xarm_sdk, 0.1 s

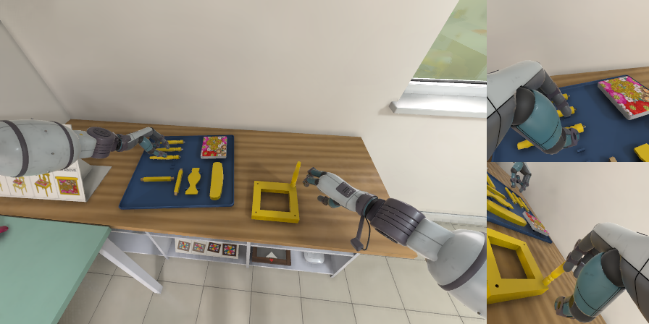R 620 -194 119, 54 17 -83, 56 66 50, 46, tips 22 25 153, 30 91 154, 5 91 154. L 799 422 83, 16 -53 -83, -99 -8 -14, 12, tips 21 -35 153, 23 -81 155, 8 -55 93. Base. Head 6 46. Camera 185 8 685, 69 7 -72, 10 -99 0
right.set_servo_cartesian([619.7, -194.0, 118.7, 148.8, 15.1, 130.7])
right.set_gripper_position(327)
right.move_thumb(21.5, 24.7, 152.7)
right.move_index(30.0, 91.1, 154.2)
right.move_middle(5.3, 90.7, 154.2)
left.set_servo_cartesian([799.4, 421.5, 83.2, -170.8, -32.4, -90.1])
left.set_gripper_position(85)
left.move_thumb(21.4, -35.3, 153.1)
left.move_index(23.4, -80.6, 154.8)
left.move_middle(7.9, -54.5, 92.9)
base.move(0.0, 0.0, 0.0)
head.move(6.0, 46.0)

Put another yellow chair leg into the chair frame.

right.set_servo_cartesian([619.8, -193.8, 118.7, 148.7, 15.0, 130.8])
right.set_gripper_position(328)
right.move_thumb(21.4, 24.8, 152.7)
right.move_middle(5.4, 90.2, 154.2)
left.set_servo_cartesian([817.5, 447.2, 68.3, -178.5, -34.2, -83.4])
left.set_gripper_position(87)
left.move_thumb(21.5, -35.3, 153.1)
left.move_index(23.2, -81.2, 155.5)
left.move_middle(7.9, -54.5, 93.0)
base.move(0.1, 0.0, 0.0)
